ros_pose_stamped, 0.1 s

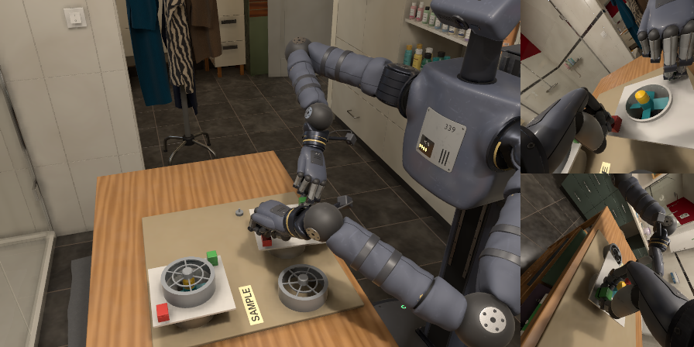R 392 -133 95, 37 -5 -93, 23 97 4, 15, tips 14 32 124, 23 62 125, 7 63 125, -10 43 56, -22 42 51. L 533 -40 105, 14 -37 -92, -31 86 -39, 0, tips 21 -44 80, 18 -46 124, 6 -44 74, -10 -40 66, -22 -39 60. Base. Camera 837 703 757, -31 -79 -52, -93 37 -2
right_pose: {position: {x: 0.3916, y: -0.1328, z: 0.0951}, orientation: {x: 0.119, y: 0.974, z: -0.001, w: 0.192}}
right_gripper: {position: 0.0154}
right_thumb: {thumb_x: 0.0144, thumb_y: 0.0319, thumb_z: 0.1236}
right_index: {index_x: 0.0234, index_y: 0.0618, index_z: 0.1250}
right_middle: {middle_x: 0.0066, middle_y: 0.0627, middle_z: 0.1246}
right_ring: {ring_x: -0.0099, ring_y: 0.0425, ring_z: 0.0559}
right_little: {little_x: -0.0218, little_y: 0.0418, little_z: 0.0506}
left_pose: {position: {x: 0.5335, y: -0.0398, z: 0.1049}, orientation: {x: -0.170, y: 0.965, z: -0.197, w: 0.036}}
left_gripper: {position: 0.0000}
left_thumb: {thumb_x: 0.0208, thumb_y: -0.0437, thumb_z: 0.0804}
left_index: {index_x: 0.0178, index_y: -0.0459, index_z: 0.1239}
left_middle: {middle_x: 0.0060, middle_y: -0.0438, middle_z: 0.0743}
left_ring: {ring_x: -0.0099, ring_y: -0.0401, ring_z: 0.0662}
left_little: {little_x: -0.0223, little_y: -0.0385, little_z: 0.0596}
base: {forward: 0.0000, left: 0.0000, turn_left: 0.000}

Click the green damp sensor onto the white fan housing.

right_pose: {position: {x: 0.3917, y: -0.1329, z: 0.0880}, orientation: {x: 0.124, y: 0.974, z: -0.003, w: 0.191}}
right_gripper: {position: 0.0004}
right_thumb: {thumb_x: 0.0174, thumb_y: 0.0599, thumb_z: 0.1126}
right_index: {index_x: 0.0214, index_y: 0.0472, index_z: 0.1192}
right_middle: {middle_x: 0.0056, middle_y: 0.0488, middle_z: 0.1186}
right_ring: {ring_x: -0.0104, ring_y: 0.0421, ring_z: 0.0565}
right_little: {little_x: -0.0211, little_y: 0.0410, little_z: 0.0513}
left_pose: {position: {x: 0.5336, y: -0.0398, z: 0.0988}, orientation: {x: -0.170, y: 0.965, z: -0.196, w: 0.035}}
left_thumb: {thumb_x: 0.0210, thumb_y: -0.0446, thumb_z: 0.0802}
left_index: {index_x: 0.0168, index_y: -0.0497, index_z: 0.1248}
left_middle: {middle_x: 0.0059, middle_y: -0.0434, middle_z: 0.0748}
left_ring: {ring_x: -0.0102, ring_y: -0.0404, ring_z: 0.0657}
left_little: {little_x: -0.0223, little_y: -0.0385, little_z: 0.0595}
base: {forward: -0.0001, left: 0.0000, turn_left: 0.000}
